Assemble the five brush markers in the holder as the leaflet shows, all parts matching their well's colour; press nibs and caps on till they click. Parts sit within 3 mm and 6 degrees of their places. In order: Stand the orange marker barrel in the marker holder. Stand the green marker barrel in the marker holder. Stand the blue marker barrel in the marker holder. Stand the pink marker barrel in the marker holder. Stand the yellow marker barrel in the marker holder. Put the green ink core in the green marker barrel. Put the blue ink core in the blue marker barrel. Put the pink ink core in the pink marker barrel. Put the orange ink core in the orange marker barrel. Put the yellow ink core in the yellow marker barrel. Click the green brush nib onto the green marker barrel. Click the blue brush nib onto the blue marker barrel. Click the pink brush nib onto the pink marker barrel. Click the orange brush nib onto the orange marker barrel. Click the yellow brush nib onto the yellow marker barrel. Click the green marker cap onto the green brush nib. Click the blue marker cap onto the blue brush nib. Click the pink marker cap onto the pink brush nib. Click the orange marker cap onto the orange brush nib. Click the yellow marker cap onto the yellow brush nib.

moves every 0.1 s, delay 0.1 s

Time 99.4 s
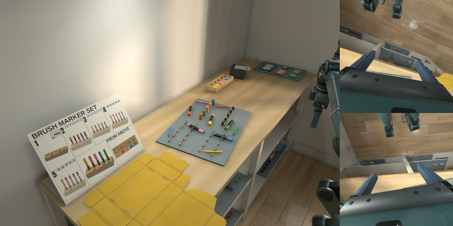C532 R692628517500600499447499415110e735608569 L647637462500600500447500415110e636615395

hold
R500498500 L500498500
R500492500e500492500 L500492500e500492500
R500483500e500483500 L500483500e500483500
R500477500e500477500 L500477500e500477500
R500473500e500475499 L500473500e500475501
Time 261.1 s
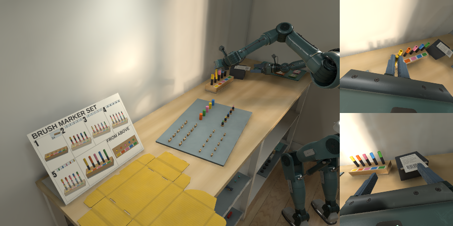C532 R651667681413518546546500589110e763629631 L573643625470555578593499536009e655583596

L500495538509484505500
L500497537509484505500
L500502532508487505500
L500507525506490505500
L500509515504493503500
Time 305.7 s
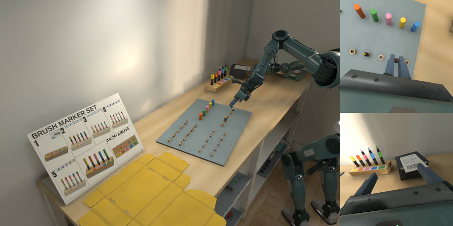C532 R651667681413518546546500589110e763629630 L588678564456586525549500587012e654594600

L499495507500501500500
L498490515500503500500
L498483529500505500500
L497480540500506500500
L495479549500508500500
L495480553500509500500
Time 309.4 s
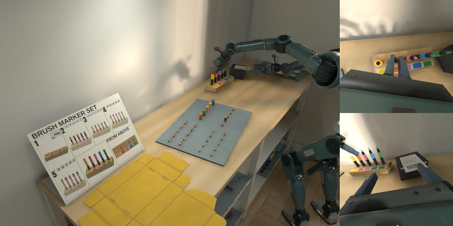C532 R651667681413517546546500589110e764629631 L580664657473585545586500551012e662602605

L500498500
L500495500499500500500
hold
L500497500
hold
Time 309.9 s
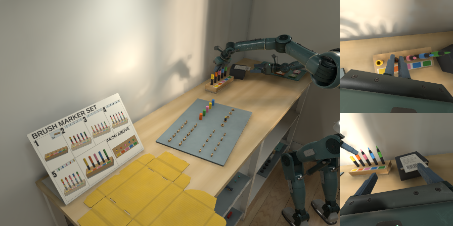C532 R651667681413518546546500589110e763629631 L580663657473586544586501551012e663601605

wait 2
L500502500
L500504500
L500504500
L500502500500500500514
L500501500
hold
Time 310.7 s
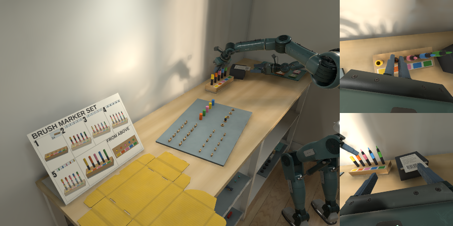C532 R651667681413518546546500589110e763629631 L580664657473586544586501551013e662602605

hold
hold
hold
L501495498
L502489495e504488499
L502482486500499500500
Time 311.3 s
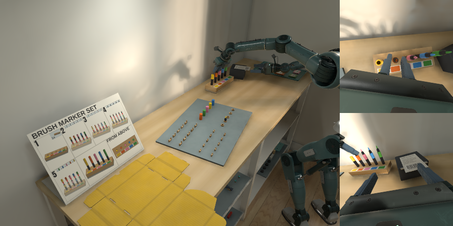C532 R651668681413518546546500589110e763629631 L580663657473586544586501551026e663601605

L502479475500497499500
L501483463500495499500
L500490453500494500500
L498497446499493500500e508481496
L498502444499493500500
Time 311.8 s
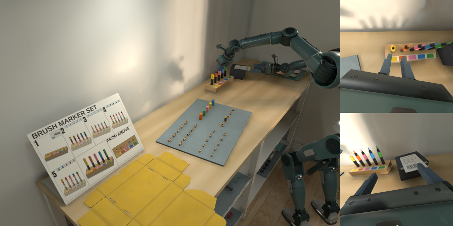C532 R651667681413517546546500589110e764629630 L580655638470586542582500558026e668591605

L498506443499493499500
L498507444500492499500
L497508444500492499500
L497509444499493500500e488492493
L498510444499493500500
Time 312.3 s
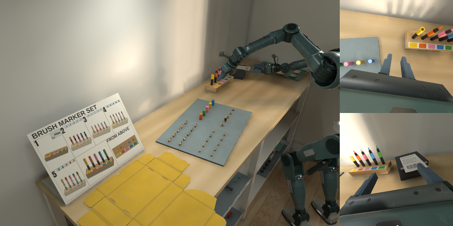C532 R651667681413517546546500589110e764629631 L579658609465586537573500568026e668585602

L498511444500492500500
L498512444500492499500
L497513444500493499500
L497514445500493500500
L497515445499492500500
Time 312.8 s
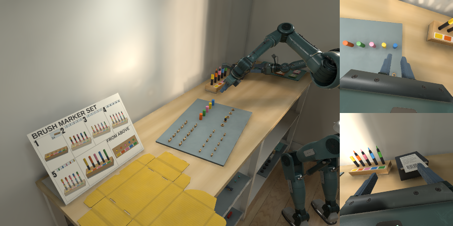C532 R651667681413518546546500589110e764629631 L577664579461586532563499578026e657583597

L498516446499492500500
L498517447500493500500e468507480
L498519450500494500500
L498521456500494500500
L499518468500495500500
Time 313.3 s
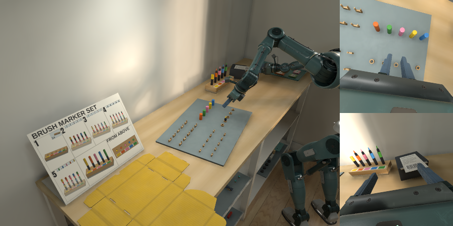C532 R651667681413518546546500589110e764629631 L576673551457586527553500585026e641587588

L499514479
L499507490499499500500
hold
hold
hold
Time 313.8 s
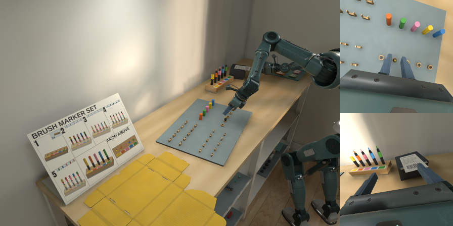C532 R651667681413518546546500589110e764629631 L576678543456587525549500587026e634592583

hold
L501507501
L501514501
L500520500
L500521500
L500517500
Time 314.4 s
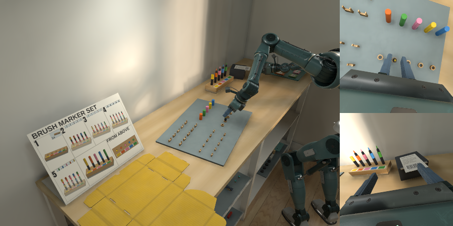C532 R651667681413518546546500589110e764629631 L576683543457587524549500587026e633594583

L500511500
L500505500
hold
hold
L500500500500500500475
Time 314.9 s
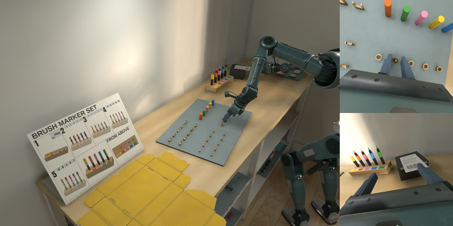C532 R651667681413518546546500589110e764629631 L576688543457587524549500587026e631597582

hold
hold
hold
L500499500
L500497500
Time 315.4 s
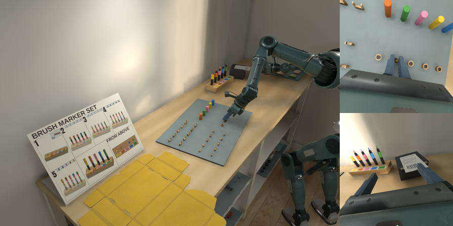C532 R651667681413518546546500589110e764629631 L576688543457587524549500587012e631597582

L500493500
L500486500
L500480500
L500479500
L500482501
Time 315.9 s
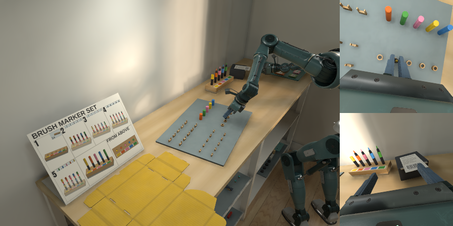C532 R651667681413518546546500589110e764629631 L576684543456587524549500587012e633594583

L500489501
L500496500
hold
hold
L500496507
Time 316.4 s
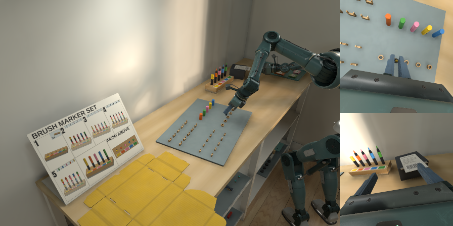C532 R651667681413518546546500589110e764629631 L576678544456587525549500587012e635591584

L499490516499502500500
L499484529499504500500
L498481540500506500500
L498481549500507500500
L498483553500507500500
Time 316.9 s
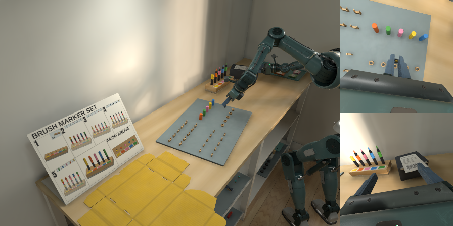C532 R651667681413518546546500589110e763629631 L575671557458587527555501584012e642587589

L498484555501508500500
L497485555501508500500
L497485555500508500500
L498486555500508500500
L498487556501508500500e516499508
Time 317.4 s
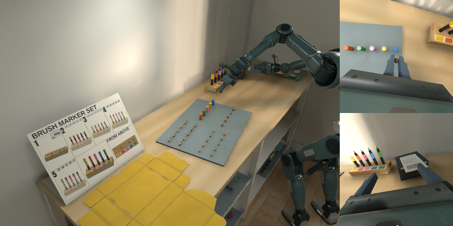C532 R651667681413518546546500589110e763629631 L574662587462587532566501575012e656585597

L498488555501508501500e512500506
L498489556500508501500e510503506
L497490556500508500500
L497490556501508500500
L497491555501508500500
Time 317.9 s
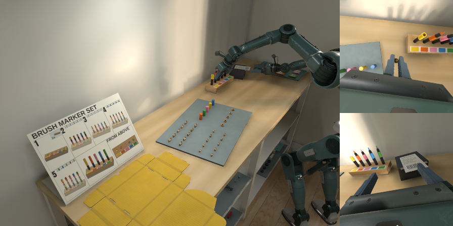C532 R651667681413518546546500589110e763629630 L573656616467587538576501564012e662586601

L498494556501508501500
L498498555500508501500e492514501
L498504547500506500500
L498508536501505500500
L499511521
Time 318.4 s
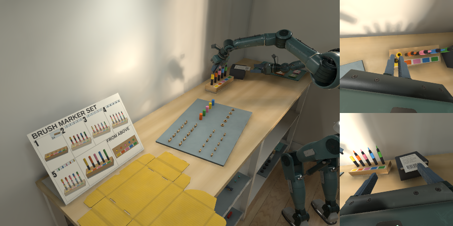C532 R651667681413518546546500589110e763629631 L573656644472587542584501554012e659593602

L499510510
hold
L499501501500501500500
hold
L500501499
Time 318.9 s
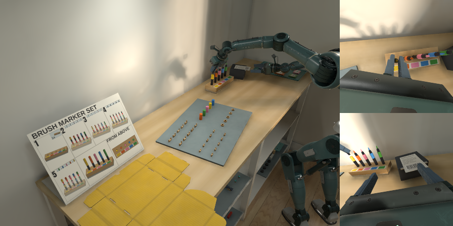C532 R651667681413518546546500589110e764629631 L572659648473586543586500552012e657598602

hold
hold
hold
L500503500
L500506500
L500507500
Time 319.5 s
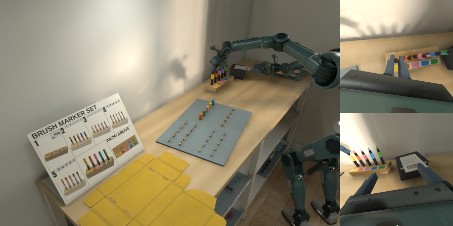C532 R651667681413518546546500589110e764629631 L572660648473586543586500552012e657598602

L500506499
L500507499
L500508500
L500508501
L500508500
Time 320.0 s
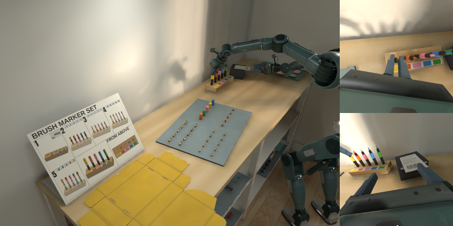C532 R651667681413518546546500589110e764629631 L572663648473586544586500552012e657600602

L500508499
hold
L500504500
L500501500
L500498500
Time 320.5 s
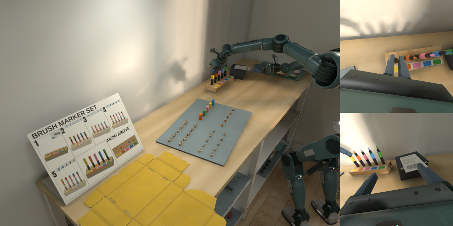C532 R651667681413517546546500589110e764629631 L572663648473586544586500552012e657600602

R500500500 L500496500
L500495500
hold
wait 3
L500502500
L500503500
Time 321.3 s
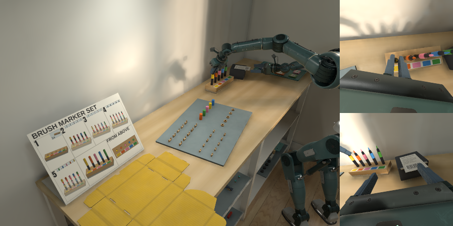C532 R651667681413518546546500589110e764629631 L572662648473586543586500552012e657600602

L500504500
L500503500500500500515
L500502500500500500514
hold
L500500500
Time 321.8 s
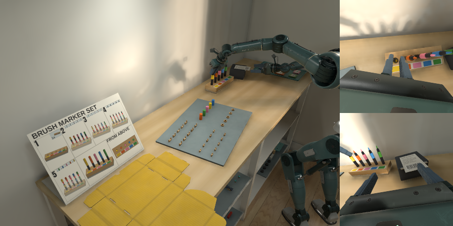C532 R651667681413518546546500589110e764629631 L572663648473586543586500552022e657600602

hold
hold
L500495499e500492498
L501489496500499500505e502489499
L500482488500498500500
L498480480500497500500
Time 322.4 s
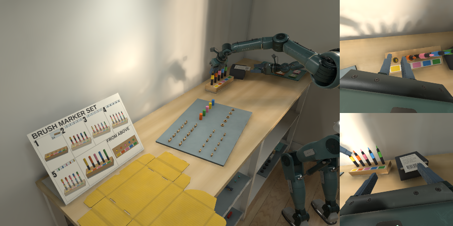C532 R651667681413518546546500589110e764629631 L572661647473586543585500552031e657598602

L494483469500496500500
L491489459500494500500
L488496452500492499500e496487494
L487502450499491499500e492490493
L486507450499492500500e489493492
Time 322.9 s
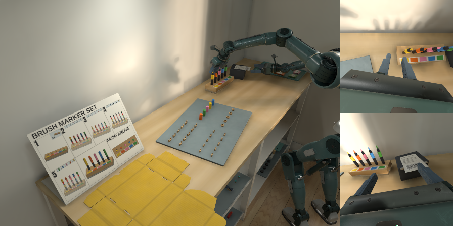C532 R651667681413517546546500589110e764629631 L569654629469586541580500560031e658590600

L486509450500492500500
L486510450500491500500
L486510450499491500500
L486512451499492500500
L486514450500492500500e478501486
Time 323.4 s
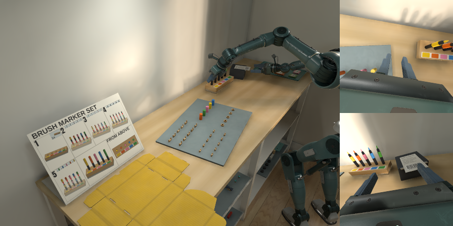C532 R651667681413518546546500589110e764629631 L561658603463586535570500572031e651589596

L486515451500492500500e478502485
L486515452500492500500e477505484
L486516453500492500500e477508484
L487518453500492500500e477508482
L488521456500492500500
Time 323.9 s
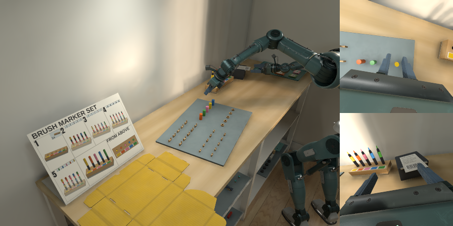C532 R651667681413518546546500589110e764629631 L553666577459586529558500581031e640591588

L489522462500493500500
L492519473500495500500
L495514483499497500500
L498507493
hold
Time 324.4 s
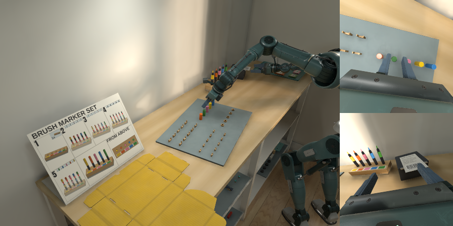C532 R651667681413518546546500589110e764629631 L548676559456587525549500587031e630597581

hold
hold
hold
L500506500
L500514500
L500520500
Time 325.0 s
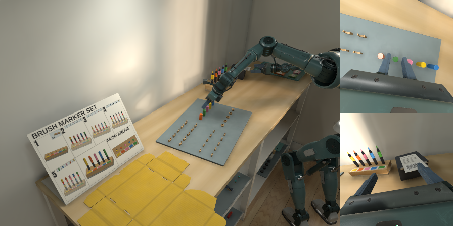C532 R651667681413518546546500589110e764629631 L548678559456587524549500587031e630597580

L500522500
L500518501
L500511500
L500504500
hold
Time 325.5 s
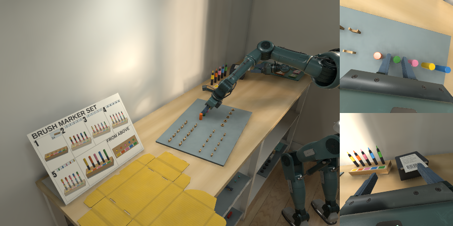C532 R651668681413518546546500589110e764629631 L548687559456587524549500587031e628603580

hold
L500500500501500500470
hold
L500500500500500500500
hold
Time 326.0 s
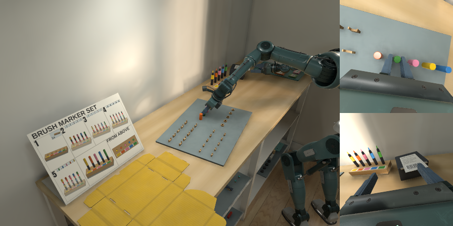C532 R651667681413518546546500589110e764629631 L548687559456586525549500587018e628603579

hold
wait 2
L500497500
L500493500
L501486500
L501481500
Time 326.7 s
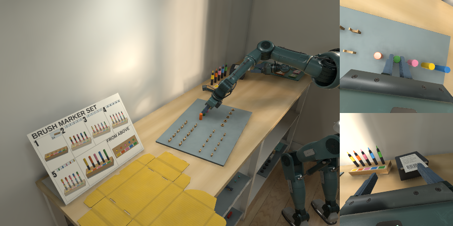C532 R651668681413518546546500589110e764629631 L548687559456586525549500587017e628602580

L500479500
L500481500
L500489500
hold
hold
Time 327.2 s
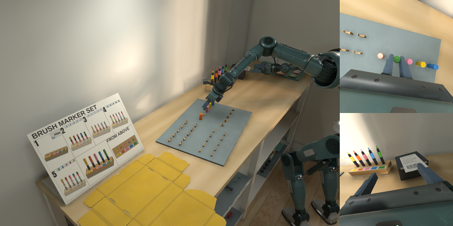C532 R651667681413517546546500589110e764629631 L549677559456586525549500587017e630597581

hold
L503496506500501500500
L506491514500502500500
L511485526500503500500e516486513
L515482536500504500500
